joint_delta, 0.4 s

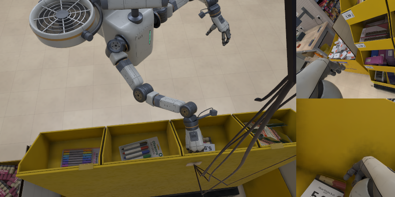R joints 66 13 -19 52 -4 -74 60, 696 -272 323, 35 8 -93, 63 -76 17, 23, tips 15 20 125, 15 73 126, 7 43 74, -10 40 66, -22 39 59. L joints 98 88 -69 123 86 -84 34, 384 308 408, 0 0 -100, -100 1 0, 96, tips 15 12 123, 21 -106 124, 4 -106 125, -13 -107 122, -28 -104 102. Torso joints 646. Camera 708 -672 1323, -33 39 -86, 75 66 1

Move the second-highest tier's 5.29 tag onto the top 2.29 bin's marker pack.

R465488469678451392516496t500502500i499498500m499500500r500499500l500500500
